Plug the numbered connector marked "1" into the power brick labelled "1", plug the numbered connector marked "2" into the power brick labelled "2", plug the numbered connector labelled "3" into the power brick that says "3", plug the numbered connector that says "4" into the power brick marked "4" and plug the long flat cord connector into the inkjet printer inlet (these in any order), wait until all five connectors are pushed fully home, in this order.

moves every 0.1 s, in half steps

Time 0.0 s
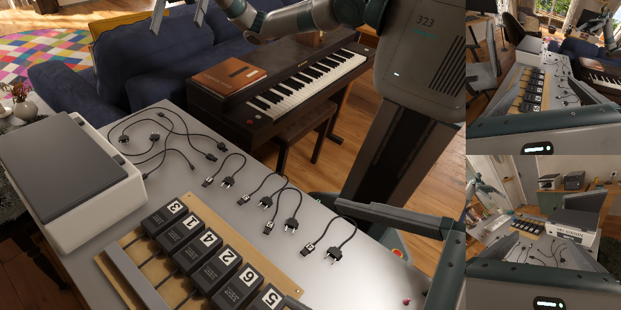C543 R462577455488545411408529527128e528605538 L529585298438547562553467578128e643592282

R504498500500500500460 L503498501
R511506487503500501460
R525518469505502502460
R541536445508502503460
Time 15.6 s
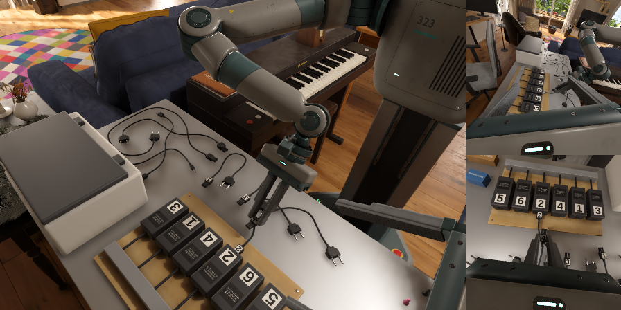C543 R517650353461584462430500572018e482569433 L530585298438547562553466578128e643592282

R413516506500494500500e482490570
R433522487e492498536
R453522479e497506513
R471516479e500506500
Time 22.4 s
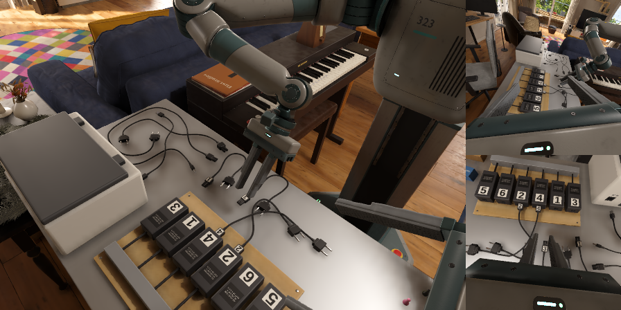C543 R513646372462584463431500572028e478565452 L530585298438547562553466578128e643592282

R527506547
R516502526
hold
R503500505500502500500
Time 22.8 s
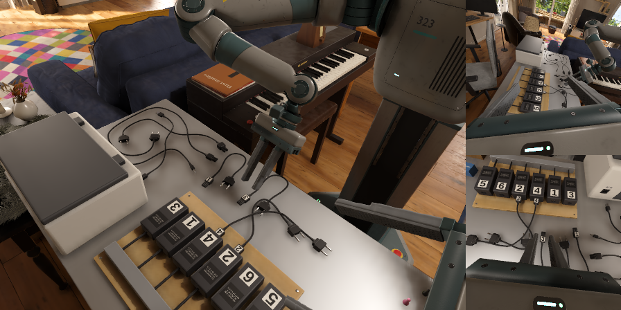C543 R516646378459583461431500573028e479568454 L530585298438547562553466578128e643592282

hold
hold
R498518496
R495538494
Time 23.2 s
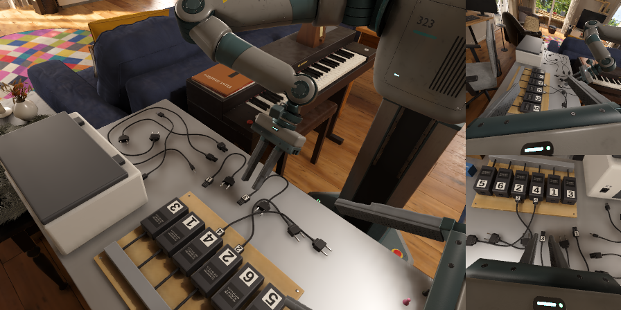C543 R516647378459583462432500573028e479569454 L530585298438547562553466578128e643592282

R492554493e505530497
R493556495e505530497
R496548497
R500536500
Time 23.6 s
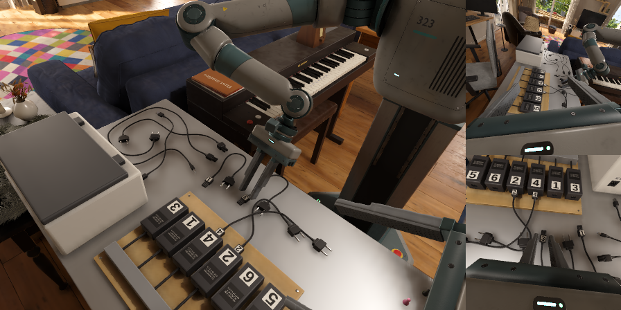C543 R514656377459583462432500573028e479574453 L529585298438547562553466578128e643592282

hold
R502508499
hold
hold
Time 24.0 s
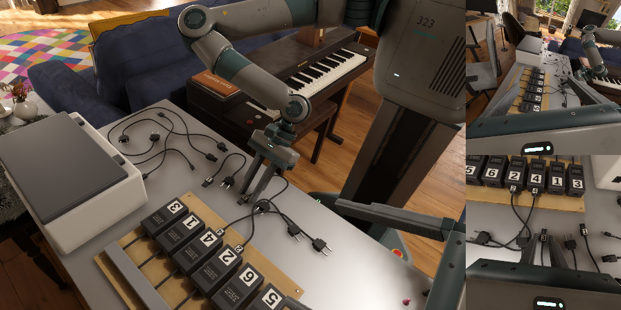C543 R514659377459583462432500573028e480576453 L530585298438547562553466578128e643592282

hold
R501498502500500500472
hold
hold
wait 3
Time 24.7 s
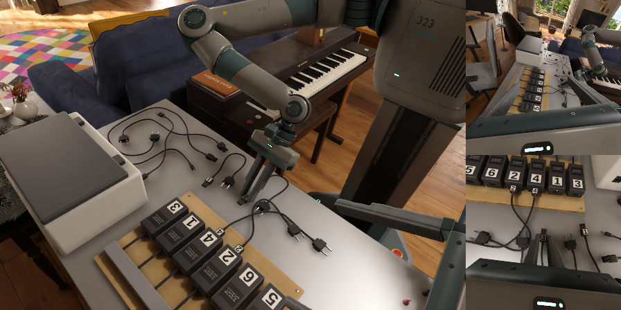C543 R514659377459583462432500573018e480576453 L530585298438547562553466578128e643592282

R492488488
R481476476
R462454470e491452505
R442440476500498500500e490438525
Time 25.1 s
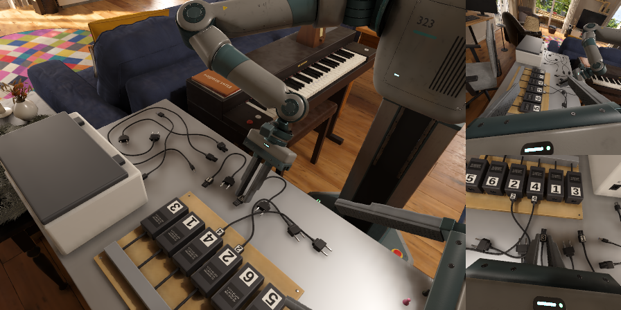C543 R510655373459583462432500573018e479573453 L529585298438547562553466578128e643592282

R420448505500496500500e488436573
R403468534500494500500e492446612
R390490539500494500500
R388502522500494500500
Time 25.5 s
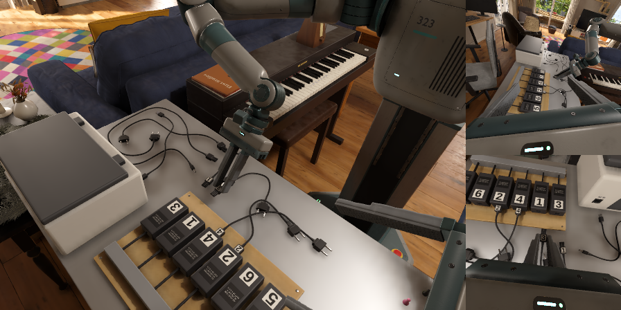C543 R497650376460583461430500571018e478564468 L530585298438547562553466578128e643592282

R400514498
R421520478500496500500e500496513
R447520471e499502489
R465518475e499504480
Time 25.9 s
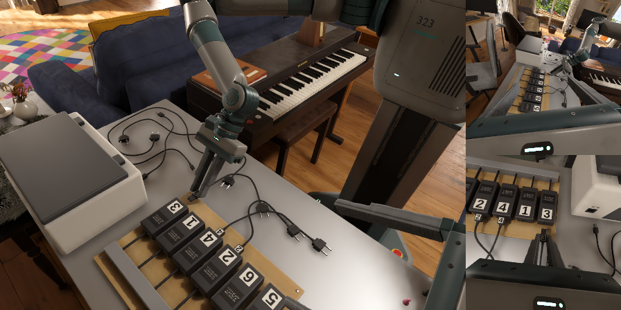C543 R481653374462583460428500569018e478562473 L529585298438547562553466578128e643592282

R483510484e498502483
hold
hold
hold
hold
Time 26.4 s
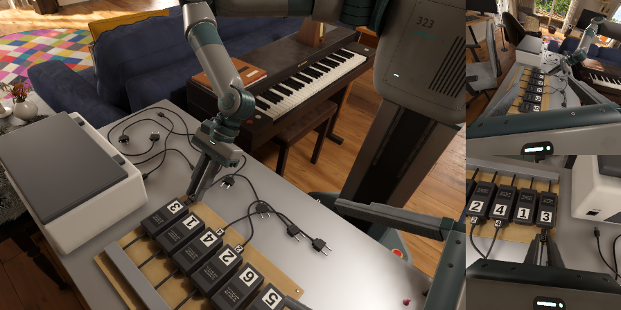C543 R479654372462583460428500569018e478562472 L529585298438547562553466578128e643592282

hold
R499498498500502500500
R495498496500504500500
R495498494
R494498492
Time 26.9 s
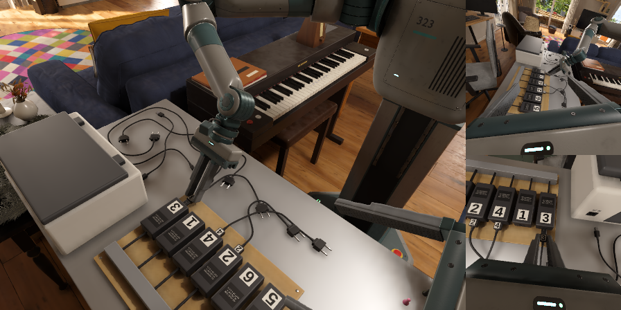C543 R479654372461583460429500570018e478562471 L529585298438547562553466578128e643592282

R494496492
R494496492
R493496490
R493498490
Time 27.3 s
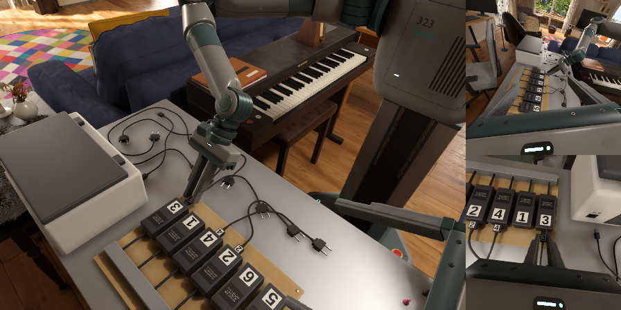C543 R477654370461584461429500571018e478562470 L530585298438547562553466578128e643592282

R489498488
R488498486
R485498485
R486498487
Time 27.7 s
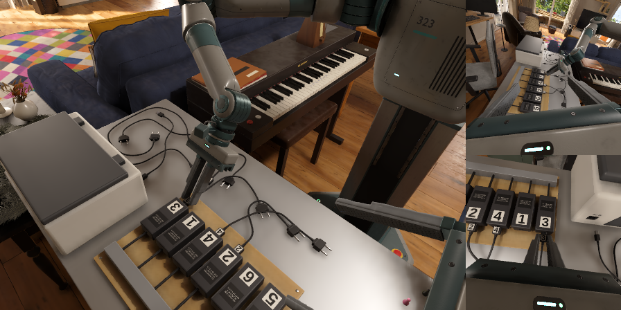C543 R476654369462584461429500571018e478562469 L530585298438547562553466578128e643592282

R485498483
R482498482
hold
hold
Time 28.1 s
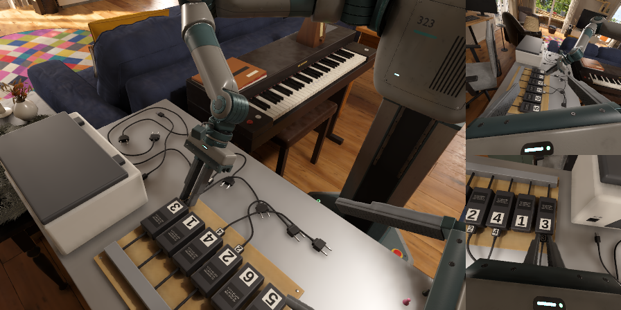C543 R476654368462584462429500570018e478562468 L530585298438547562553466578128e643592282

R492498493
R495498496
R500498500
R504498503e500500500
R505496504
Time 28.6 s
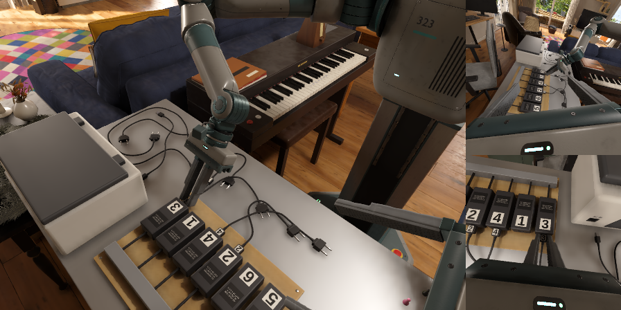C543 R476654368462584461429500570018e478562468 L529585298438547562553466578128e643592282

hold
hold
hold
R504496503500500500515
